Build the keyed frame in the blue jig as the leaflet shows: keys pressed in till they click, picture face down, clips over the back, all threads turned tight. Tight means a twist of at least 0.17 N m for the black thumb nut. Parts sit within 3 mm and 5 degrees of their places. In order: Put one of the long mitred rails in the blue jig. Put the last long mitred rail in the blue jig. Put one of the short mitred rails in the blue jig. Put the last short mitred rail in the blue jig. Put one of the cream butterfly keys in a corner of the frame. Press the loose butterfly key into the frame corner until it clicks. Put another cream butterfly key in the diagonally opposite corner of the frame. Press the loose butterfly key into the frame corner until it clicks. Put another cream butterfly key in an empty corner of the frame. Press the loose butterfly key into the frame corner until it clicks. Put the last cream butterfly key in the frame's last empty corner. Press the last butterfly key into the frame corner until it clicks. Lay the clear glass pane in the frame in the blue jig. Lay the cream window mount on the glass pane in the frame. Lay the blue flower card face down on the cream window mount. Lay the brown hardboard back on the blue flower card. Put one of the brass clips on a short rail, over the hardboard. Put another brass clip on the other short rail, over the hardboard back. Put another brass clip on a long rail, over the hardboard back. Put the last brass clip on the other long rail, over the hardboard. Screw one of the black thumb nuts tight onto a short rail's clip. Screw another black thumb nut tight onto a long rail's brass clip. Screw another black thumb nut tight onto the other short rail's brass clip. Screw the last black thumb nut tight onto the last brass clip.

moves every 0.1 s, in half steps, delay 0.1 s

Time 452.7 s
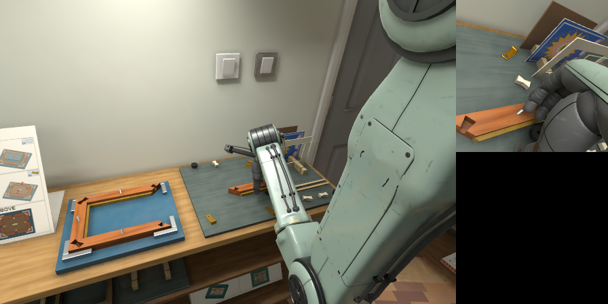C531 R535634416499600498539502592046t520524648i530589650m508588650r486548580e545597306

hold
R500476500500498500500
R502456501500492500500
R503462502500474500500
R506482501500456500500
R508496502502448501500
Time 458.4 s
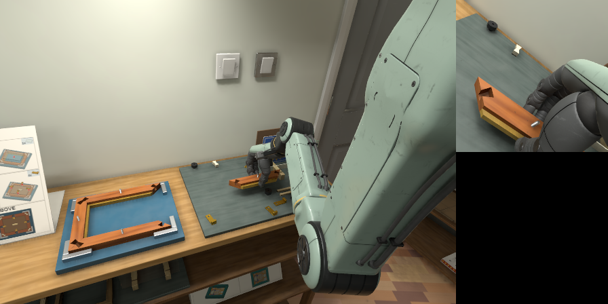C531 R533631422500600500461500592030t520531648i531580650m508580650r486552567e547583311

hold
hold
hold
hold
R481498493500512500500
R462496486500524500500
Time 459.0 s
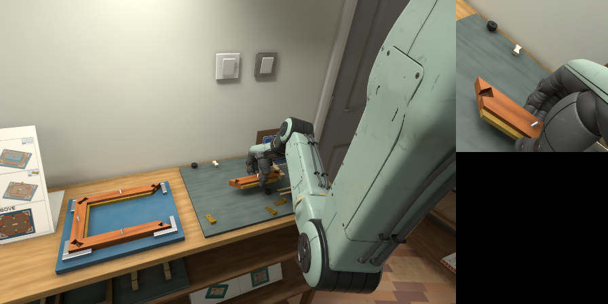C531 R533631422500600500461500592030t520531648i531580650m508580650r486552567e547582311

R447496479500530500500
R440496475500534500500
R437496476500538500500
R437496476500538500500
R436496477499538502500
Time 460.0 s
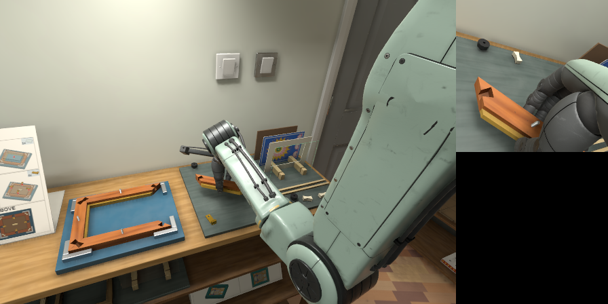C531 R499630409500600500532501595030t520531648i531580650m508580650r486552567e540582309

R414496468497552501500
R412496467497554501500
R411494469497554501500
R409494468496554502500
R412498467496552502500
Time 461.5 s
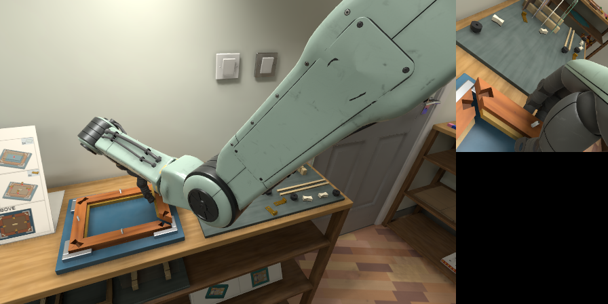C531 R457631394497600500592503538030t520531648i531580650m508580650r486552567e502568330

R502516501
R500512500
R498512499
R496512500502500501500
R497512501
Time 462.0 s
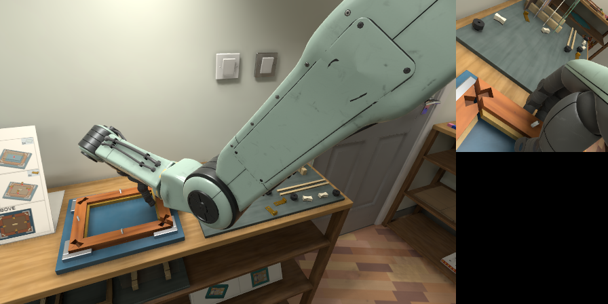C531 R457635394498600502592501539030t520531648i531580650m507580649r486552567e502568329

R500516500
R501520498t503531490m500486496
R500524500
R500524500
R502514501
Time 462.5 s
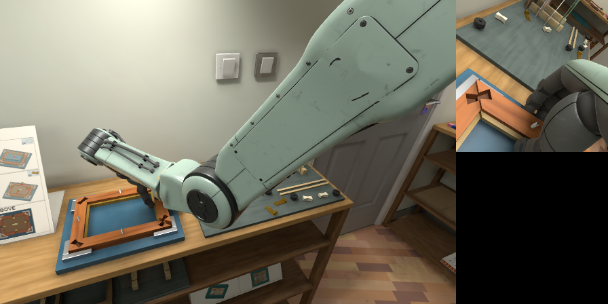C531 R456637394498600503592501539030t520530649i530579649m508578649r486552567e501567329

hold
hold
Rt501527492i498487496m500488496
Rt500512498i499495499m500495499
Rt500499500i500501500m499500500
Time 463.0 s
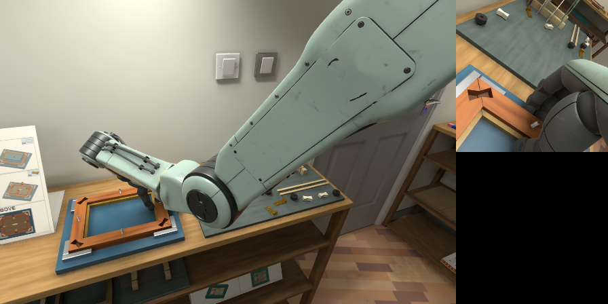C531 R456638394497600503592501539030t520530649i530579650m508579650r486552567e502567329

Rm500501500
Ri500501500
Rt500500499m500501500
Rt500499500i500502500m500503500
Rt500495500i500506500m500509500r500499502
Rm500510500r500498506
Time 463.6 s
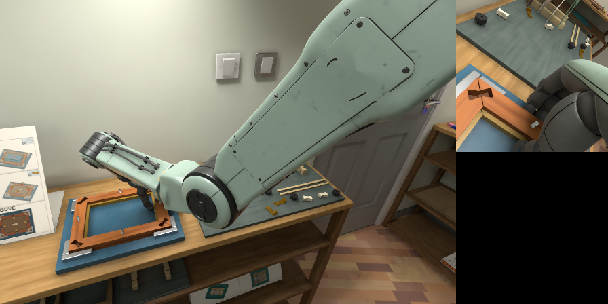C531 R456639394498600503592501539035t520527648i530582650m508580649r486552567e502567329

Rt500498500m500509501
Rm500506501r500499506
R500488500t500501500r500499506
R500474500r500499506
R500466500m500498500r500499504
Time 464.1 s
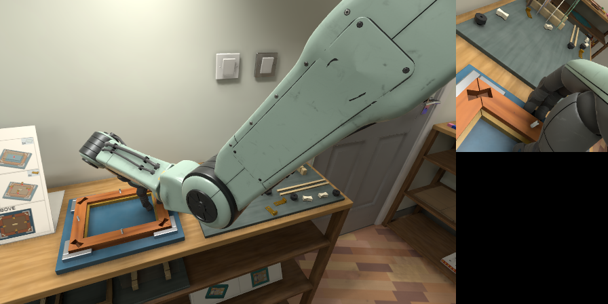C531 R456638394498600503592501539047t520524649i530587650m508591650r486550576e502568329

R500468500m500496500
R500480500
hold
hold
Ri500501500
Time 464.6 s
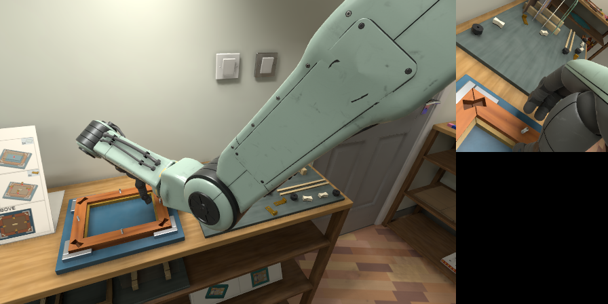C531 R456631394498600503592501539045t520524649i530587650m508588650r486549579e503568329

Rt499498501i500505501m500497498
Rt499488502i497515502m499482488
Rt500477501i495527501m499471469
Rt501472499i493526499m500470453
Rt500477497i493520496m503485457
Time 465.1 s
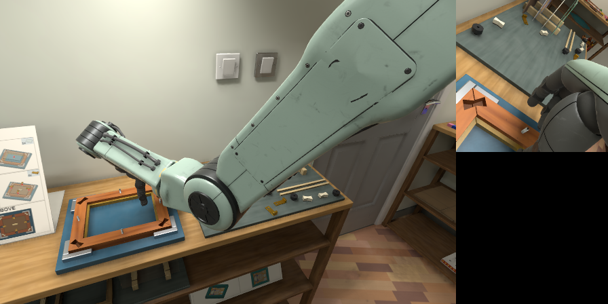C531 R456631394498600503592501539060t519507650i526610652m505562626r486549579e502568329

Rt500485497i495510497
Ri497505498m500499490
Rm500500496
Rt500506501i499499500m500500498
R506498509t500510501i500498500
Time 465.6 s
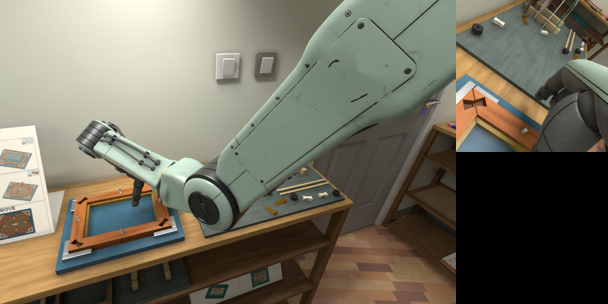C531 R456631394498600503592501539081t520487647i520622649m508552590r486549579e502568329

R513498517503498499500t500512501i500496500
R517498522504498500500t500510500i500494500
R519498523503498502500t500510500i500494499
R523496531505498503500t500510500i500495499
R531494542508496502500t500511500i500494499
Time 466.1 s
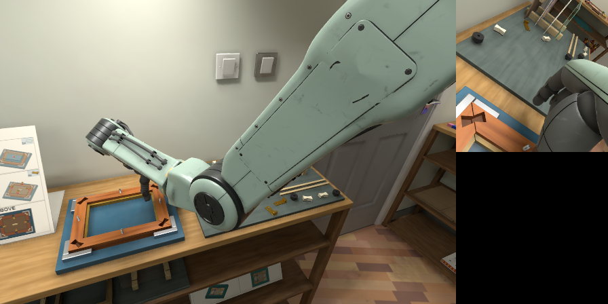C531 R461631400496600506591501541056t520507649i520610650m508553590r486549579e506569329

R535494547510496504500t500511500i500492500
R535496550510496504500t500511500i500490500
R536496548510496504500t500510500i500490500
R537494551510496504500t500509500i500490500
R537496551510496504500t500508500i500490500
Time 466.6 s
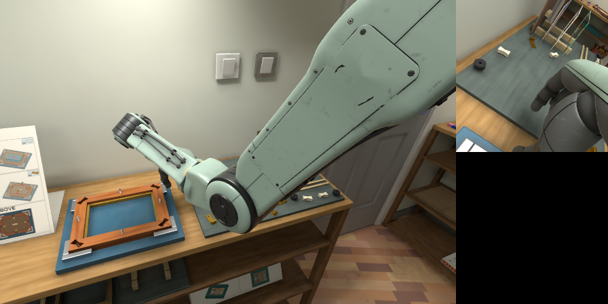C531 R469629413493599513590501544034t520522649i520597650m508553590r486549579e511571330

R537496551510496504500t500508500i500489500
R537494551510496504500t500509500i500489500
R539494552510496504500t500509500i501489500
R539494552509496505500t500503500i500494500
R538496549509496505500t500503500i501494500
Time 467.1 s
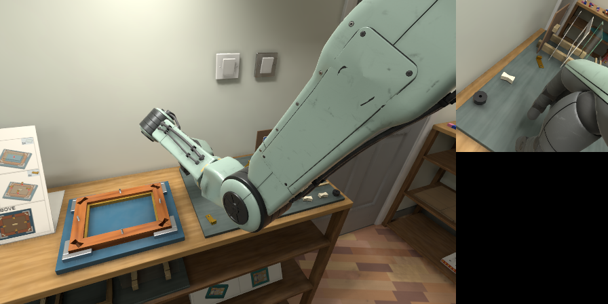C531 R480628427489597520588500548013t520535649i521580650m508553589r486549579e517573332

R536496548510496504500t500501499i500496499
R536498548510496504500t501511497i502488497m500500498r500500498
R535498547508496502500t500501500i500498500m499500500r500500501
R534500544508496502500t500502500i500497500m499500500r501500500
R526502537507498504500t501511497i502488496m500500498r500500498
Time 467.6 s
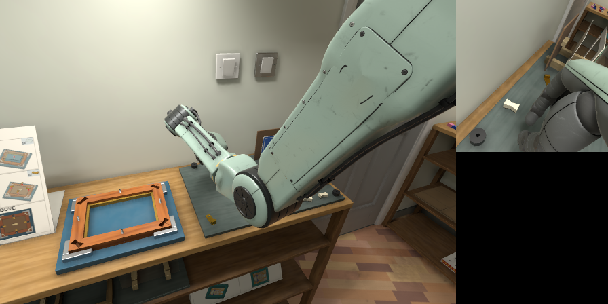C531 R489627441484595526586500552003t520540648i522572649m508552589r486549579e522573335

R518508525t499498501i499502501m500500501r500500501
R515508518r500500501
R513510517503500499500m500500502
R509508512
hold
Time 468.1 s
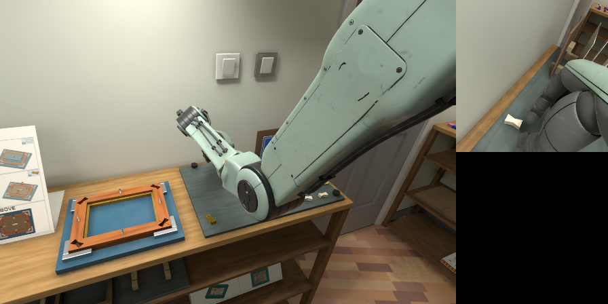C531 R494629448482594529585500552006t519538649i521574650m508553590r487549580e524573338

hold
hold
R508510517
R517520534500502500500
R513530536
R507536527
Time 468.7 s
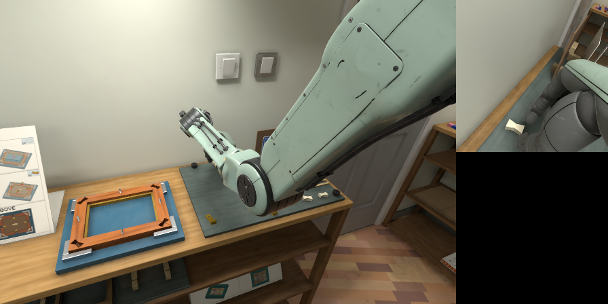C531 R496631452483594529586500552007t519537649i521574651m508553590r487549580e523571341

R500534519
R496528510
R495516504
hold
hold
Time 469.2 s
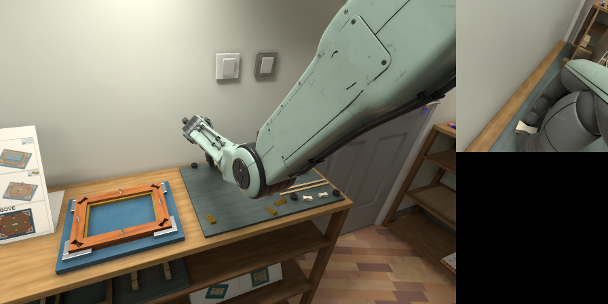C531 R496640456483594529586500551007t519537649i521574651m508553590r487549580e521568347

hold
Rt500503500i500497500
Rt501506500i501494500
Rt500506500i501493500
Rt500505500i501493500
Rt500505500i501493500
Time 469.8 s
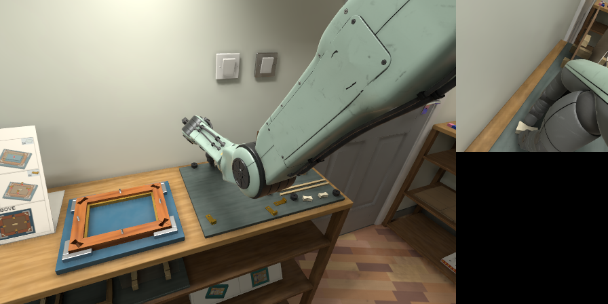C531 R496640456483594529586500551000t519543649i522568651m508553590r487549580e521568346

Rt501505498i501494498m500500499
Rt501510496i502490495m500500496r500500497
Rt502516494i502487494r500500496
R500500500i502488494m500500496
R500488500t502516495i502486495m500500496r500500497
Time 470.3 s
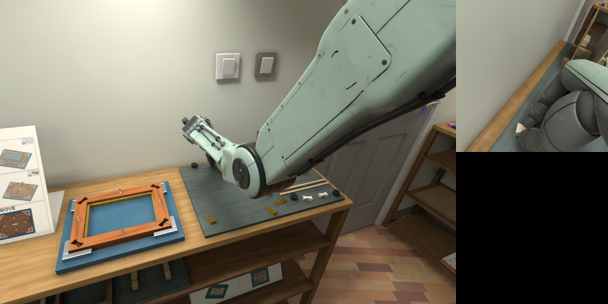C531 R496640456483594529586500551000t519543648i522565650m508553586r487549577e521568346

R500476500m500500496r500500497
R500470500m500500496r500500497
R500474500i503485495m500500496r500501497
R500486500m500500496r500501497
R500496500
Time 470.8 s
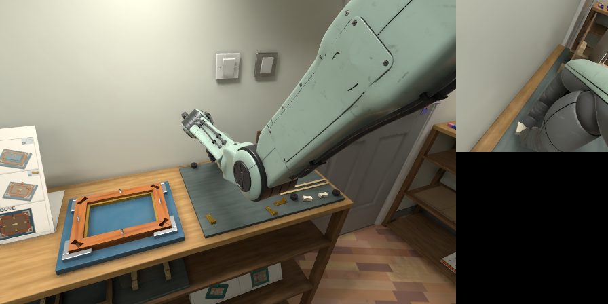C531 R496634456483594529586500551000t519544648i522566651m508553580r487549572e522569345

Rm501501497r500501497
hold
R499498497
R486496484499496502500t503515495r499501499
R467492466499492502500
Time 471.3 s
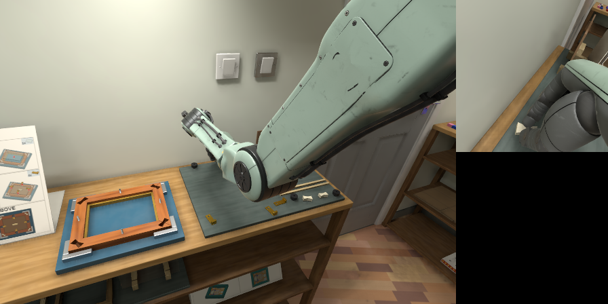C531 R496633456482594529586500552000t519544648i523566651m509554576r487551568e522569344

R447488442496486502500
R430484422493480503500
R419482413493478503500
R416482411493476503500
R417482409493476503500
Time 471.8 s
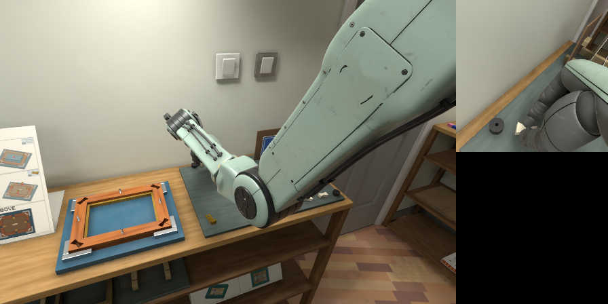C531 R480630439477594523578504563000t519544648i523566651m509554576r486551568e522574333

R417482409492476502500
R418486412492476502500t504515495
R422490420493478503500
R442504438495486501500
R463514461497492501500
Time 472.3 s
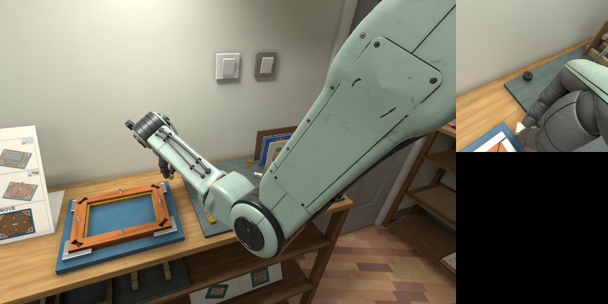C531 R458626415472595512562509578000t520544648i523566651m509554576r486551568e521577323

R483512482
hold
hold
hold
R488508509499498502500
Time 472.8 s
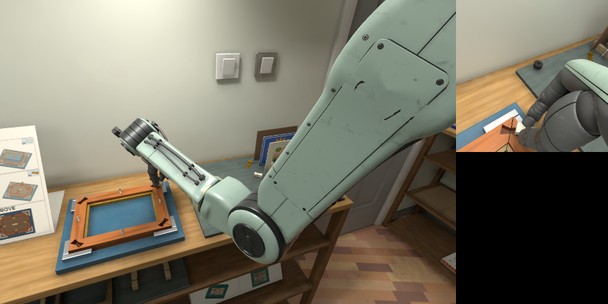C531 R453628409471595510559510580000t520544648i523566651m509554576r486551568e521577321

R479518515497494501500
R481520516498494499500
R488516512
R494512506
R500510500
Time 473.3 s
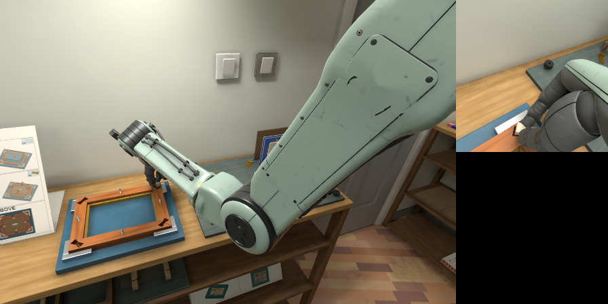C531 R449631412471595508557510582000t520544648i523566651m509554576r486551568e518575324

Rt504515495
R500502500
hold
R500500500
Rt504512497i501489496
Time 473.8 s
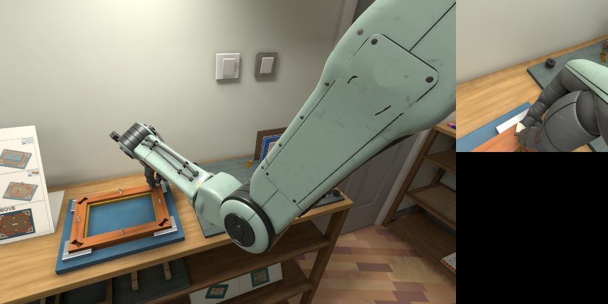C531 R449633413471595508557510582000t520544648i523566651m509554576r486551568e517575324

Rt501504499i500496499
Rt500499500i500501500
hold
Ri500501500
Rt500500499
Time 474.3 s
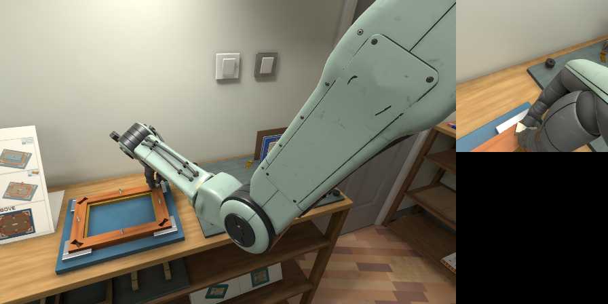C531 R449633412471595508557510582000t520542649i523567651m509554576r486551568e517575324

Rt500497500i500503500
Rt500493500i499509499m500499504r500499503
Rt500494500i498509499m500498508r501498507
Rt500498500i498505500m499498509r501497508
Rt500501500i499501500m499500507r500499507
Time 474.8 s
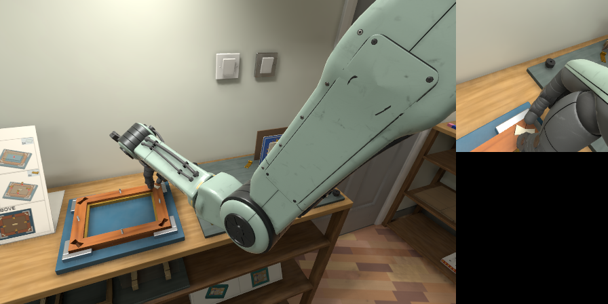C531 R449633412471595508557510582008t520536649i522574650m509552580r486550571e517575324

Rt500502500m499501505r500499505
Rm500500503r500500503
Ri499500500m500500502
Rr500500501
R498500499499500497500m500501501
R495496497494498491500i500499500
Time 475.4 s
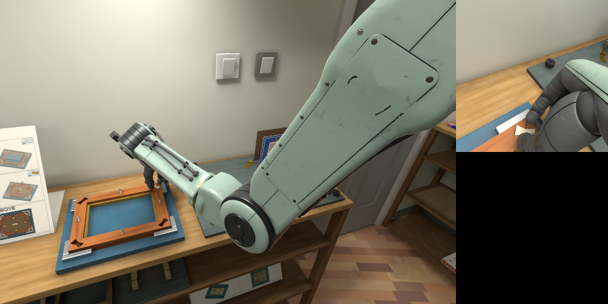C531 R449633412471595508557510582006t520538649i521575650m508552589r487548580e517575325

R490490494489498484500
R485490491485498479500
R483494490482496475500
R486500492484496476500
R491504492488498481500
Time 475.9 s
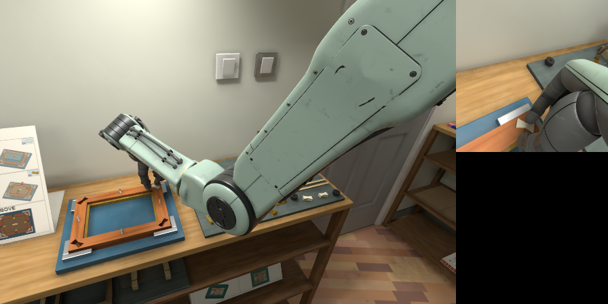C531 R447631410486599498557510582006t519538649i521574650m508553589r487548580e508570330

R496510495
R499516497
R502518497i500501500
R502522497
R502524497i500502501
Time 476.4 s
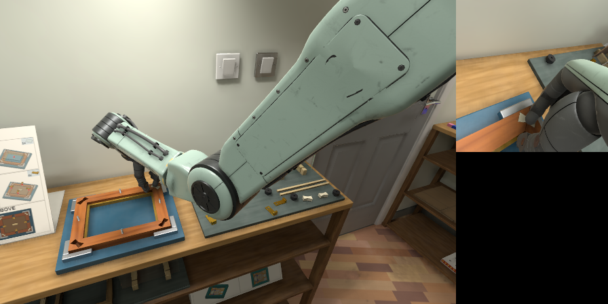C531 R446633409494600493557509582006t519538649i521573649m508553589r487548580e503567333

R500524496
R498516496i499504502
R499506495i499505502
R502490497i499505502
R509476496i499504501
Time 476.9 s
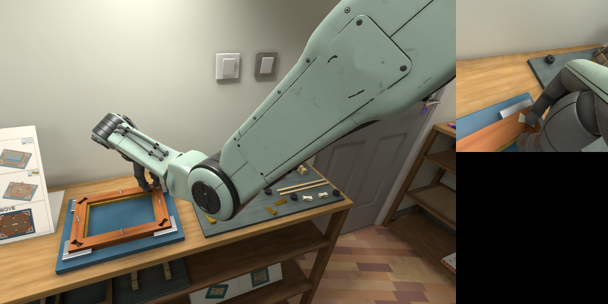C531 R446632409494600493557509582006t519538649i521574650m508553590r487548580e504567333

R516464493497500501500i500501500
R522464490i500499499
R516480493i500498499
hold
R497500501
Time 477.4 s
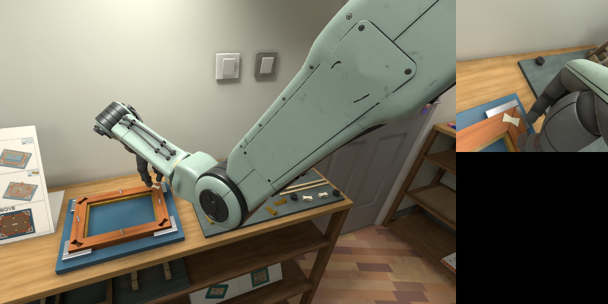C531 R450626407494599492557510582007t519538649i521575650m508553590r487548580e507569331

hold
R504500500
R523498500501498498500
R546498498501494498500
R577500498503488499500
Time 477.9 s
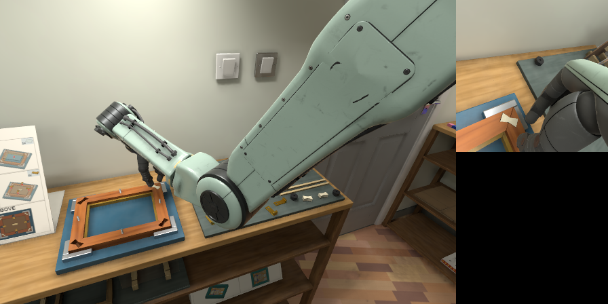C531 R453625407495600492556509583007t519538649i521574650m508553590r487548580e511571329

R603498500503484499500
R619498498503484499500
R624498496501484498500
R623498498501484498500
R622498500504484498500
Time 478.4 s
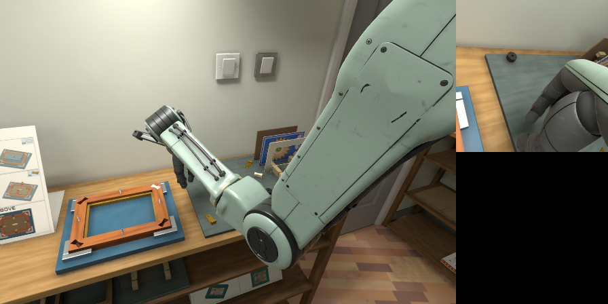C531 R479625407496600493544508589007t519538649i521574650m508553590r487548580e529579319

R623500498504482498500
R621498497504482498500
R619498498504484498500
R619498498504486498500
R611498498502486497500
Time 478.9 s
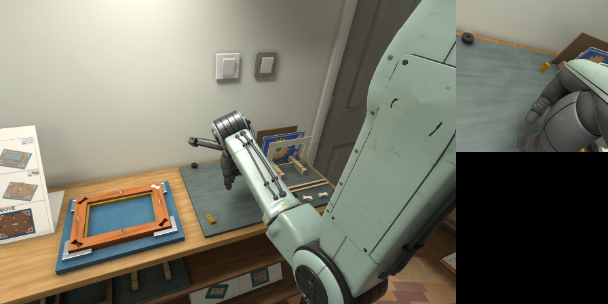C531 R513624406498600495529505596007t519538649i521574650m508553590r487548580e545583302

R604498498502486497500
R602498499503486499500
R600498498503486499500
R597498498504486498500
R597498498502488497500
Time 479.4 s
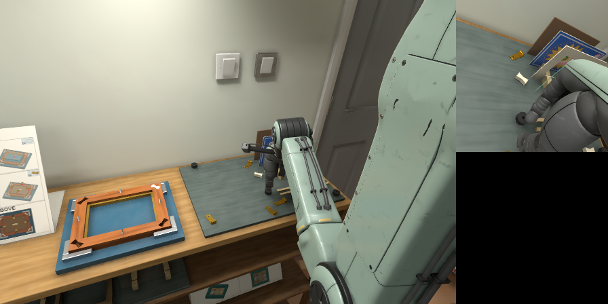C531 R542623406498600497515503599007t519538649i521574650m508553590r487548580e547582293

R599498499502488497500
R599502499501486498500
R600508498503486499500
R588516498503488499500
R562522498501492498500
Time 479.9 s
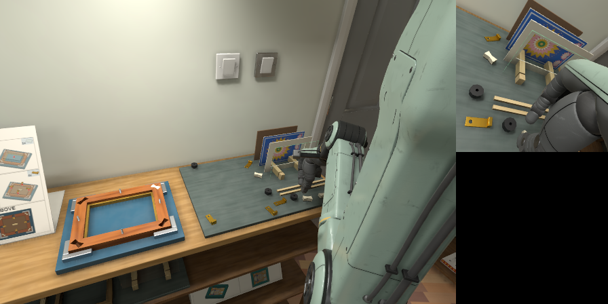C531 R569624406499600500502500600007t519538649i521574650m508553590r487548580e545583296

R533522499
R513512501
hold
hold
R491512515
